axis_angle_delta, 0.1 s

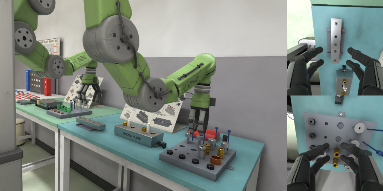R 502 -275 90, 0 0 -100, 99 15 0, 27, tips 18 -21 147, 18 21 147, -18 22 147, -18 -21 146. L 431 336 129, 0 0 -100, 100 0 0, 60, tips 18 38 147, 18 -38 147, -18 -38 147, -18 38 147. Base. Camera -198 -546 299, 78 62 -12, 63 -78 6

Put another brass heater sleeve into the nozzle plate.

right position: 0.1 -6.1 -1.4; rotation: -0.02 0.00 -1.00 25.8; gripper: 2.7; thumb: 0.0 0.0 0.0; index: 0.0 0.0 0.0; middle: 0.0 0.0 0.0; ring: 0.0 0.0 0.0
left position: 0.0 0.0 0.0; rotation: 0.68 0.73 -0.07 0.1; gripper: 6.0; thumb: 0.0 0.0 0.0; index: 0.0 0.0 0.1; middle: 0.0 0.0 0.1; ring: 0.0 0.0 0.1
